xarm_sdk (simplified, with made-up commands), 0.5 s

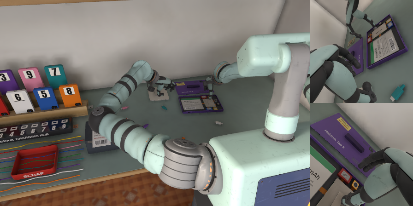R 607 -90 46, 0 0 -100, 99 -13 0, 59, tips 13 3 105, 18 73 105, 4 77 105. L 610 125 72, 4 -17 -98, -25 95 -18, 19, tips 14 -17 90, 14 -62 91, 6 -37 62. Base. Camera -170 377 683, 75 -19 -63, -23 -97 1
right.set_servo_cartesian([607.3, -89.7, 46.2, -179.7, -0.2, 82.4])
right.set_gripper_position(625)
right.move_thumb(12.8, 3.2, 105.2)
right.move_index(17.9, 73.5, 105.4)
right.move_middle(3.7, 76.5, 105.4)
left.set_servo_cartesian([610.4, 125.2, 71.9, -169.8, -0.1, -165.1])
left.set_gripper_position(203)
left.move_thumb(13.6, -17.5, 90.3)
left.move_index(13.9, -62.1, 91.3)
left.move_middle(5.5, -36.5, 61.8)
base.move(0.0, 0.0, 0.0)

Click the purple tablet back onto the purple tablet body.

right.set_servo_cartesian([711.7, -65.2, 43.6, -179.9, 0.0, 83.7])
right.set_gripper_position(388)
right.move_thumb(12.8, 11.0, 104.7)
right.move_index(17.9, 61.5, 105.4)
right.move_middle(3.7, 63.8, 105.5)
left.set_servo_cartesian([610.6, 125.4, 71.6, -169.8, -0.2, -165.1])
left.set_gripper_position(201)
left.move_thumb(13.8, -17.5, 90.8)
left.move_index(13.9, -62.3, 91.3)
left.move_middle(5.5, -36.6, 62.0)
base.move(0.0, 0.2, 0.0)
